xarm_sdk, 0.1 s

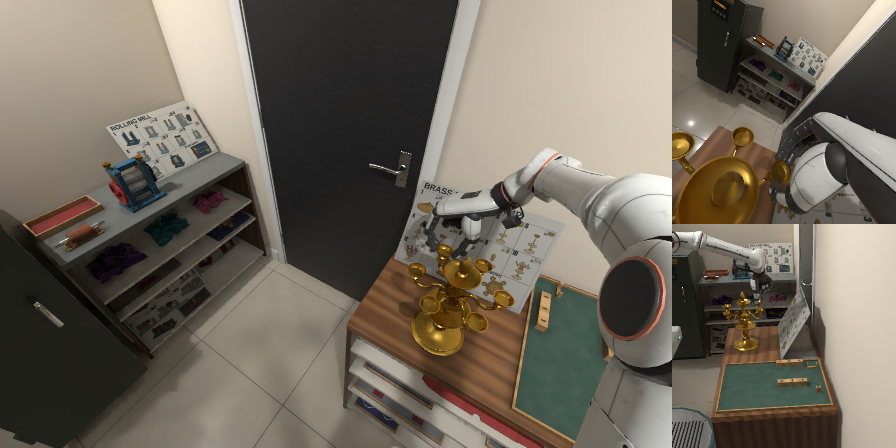R 618 240 1030, -5 -3 -100, 15 99 -4, 36, tips 21 37 177, 33 94 178, 9 96 178, -14 60 79, -31 60 72. Base. Camera 13 202 1591, 63 40 -67, 53 -85 0
arm.set_servo_cartesian([618.1, 240.3, 1030.1, -177.9, -2.5, 171.4])
arm.set_gripper_position(224)
arm.move_thumb(21.3, 37.4, 176.6)
arm.move_index(33.5, 93.6, 178.3)
arm.move_middle(9.0, 95.8, 177.6)
arm.move_ring(-14.2, 59.9, 79.5)
arm.move_little(-31.3, 59.9, 72.2)
base.move(0.0, 0.0, 0.0)

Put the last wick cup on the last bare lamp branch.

arm.set_servo_cartesian([618.0, 239.3, 1026.1, -177.9, -2.5, 171.3])
arm.set_gripper_position(127)
arm.move_thumb(21.6, 47.8, 174.6)
arm.move_index(33.5, 89.6, 177.3)
arm.move_middle(8.8, 90.6, 176.7)
arm.move_ring(-14.2, 61.9, 79.5)
arm.move_little(-30.8, 59.9, 72.2)
